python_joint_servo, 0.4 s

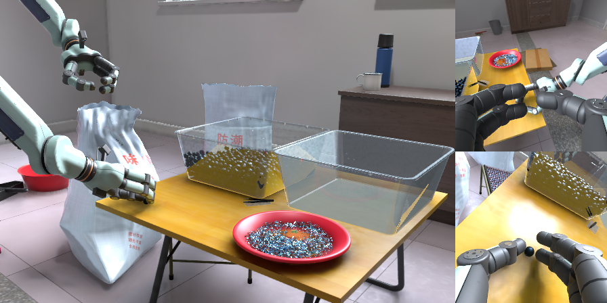R joints -69 87 -26 80 152 31 -92, 517 485 26, 42 73 -54, 89 -23 38, 14, tips 0 -19 176, 15 17 178, -15 18 178. L joints 72 6 -1 112 22 93 -76, 373 536 297, 68 -54 -50, -62 -79 0, 13, tips 0 18 159, 15 -17 160, -15 -17 160. Torso joints 99. Camera 1025 -542 442, -25 93 -25, 96 26 1
right.servo_j([-1.210, 1.513, -0.457, 1.400, 2.654, 0.540, -1.605])
right.gripper.move(0.014)
right.move_thumb(0.000, -0.019, 0.176)
right.move_index(0.015, 0.017, 0.178)
right.move_middle(-0.015, 0.018, 0.178)
left.servo_j([1.257, 0.111, -0.012, 1.951, 0.386, 1.631, -1.319])
left.gripper.move(0.013)
left.move_thumb(0.000, 0.018, 0.159)
left.move_index(0.015, -0.017, 0.160)
left.move_middle(-0.015, -0.017, 0.160)
torso.move(0.099)

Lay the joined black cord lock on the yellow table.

right.servo_j([-1.235, 1.389, -0.458, 1.506, 2.609, 0.523, -1.581])
right.gripper.move(0.030)
right.move_thumb(0.000, -0.027, 0.176)
right.move_index(0.015, 0.026, 0.178)
right.move_middle(-0.015, 0.025, 0.178)
left.move_thumb(0.000, 0.019, 0.159)
left.move_index(0.015, -0.016, 0.160)
left.move_middle(-0.015, -0.016, 0.160)
